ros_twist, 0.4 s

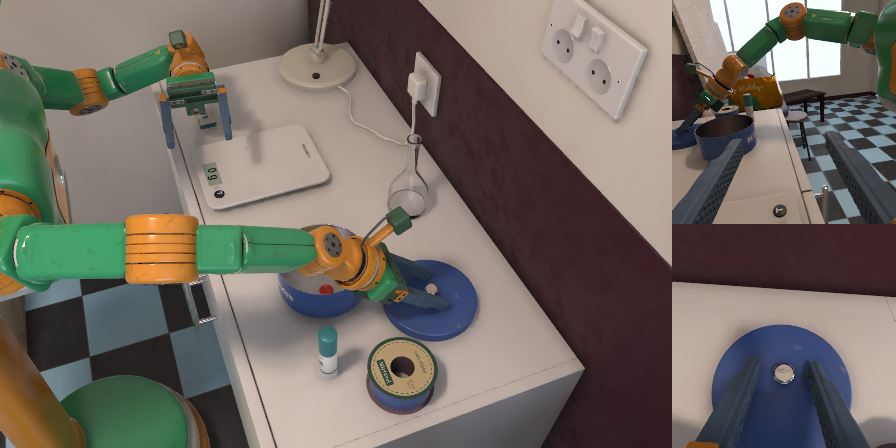R 596 -272 34, 75 -1 -66, -2 -100 -1, 46. L 343 74 127, -12 -99 -7, -99 12 0, 80. Camera 270 -745 771, 24 64 -73, 94 -35 0

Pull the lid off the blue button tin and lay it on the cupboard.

right_twist: {linear: {x: -0.035, y: 0.000, z: 0.067}, angular: {x: -0.01, y: 0.02, z: 0.00}}
right_gripper: {position: 0.064}
left_twist: {linear: {x: 0.000, y: 0.000, z: 0.000}, angular: {x: 0.00, y: 0.00, z: 0.00}}
left_gripper: {position: 0.080}
